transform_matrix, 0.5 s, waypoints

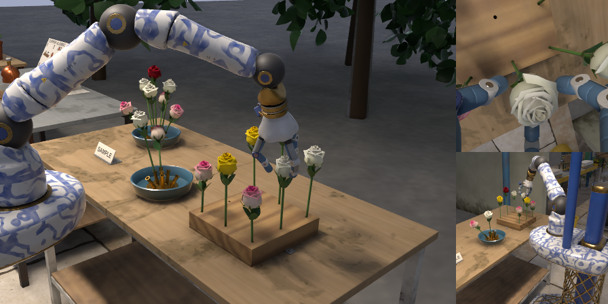R 572 -370 179, 31 2 -95, 64 -74 19, 57, tips 0 -37 146, 31 18 146, -32 18 146. Base. Camera -237 -1074 611, 62 70 -35, 75 -66 2
matrix: 0.700 0.645 0.308 0.572 0.673 -0.739 0.019 -0.370 0.240 0.194 -0.951 0.179; gripper: 0.057; thumb: 0.000 -0.037 0.146; index: 0.031 0.018 0.146; middle: -0.032 0.018 0.146
base: 0.000 0.000 0.000

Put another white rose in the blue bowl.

gripper: 0.045; thumb: 0.000 -0.028 0.147; index: 0.026 0.015 0.145; middle: -0.025 0.015 0.147
